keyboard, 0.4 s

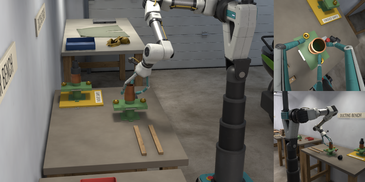R -25 734 2107, -36 81 46, 76 -3 65, 73, tips 0 -65 200, 29 17 200, -25 15 200. Camera 1707, 0 33 94, 100 0 0

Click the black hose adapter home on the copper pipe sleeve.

> d13 r54 s7 k6 e15 j5
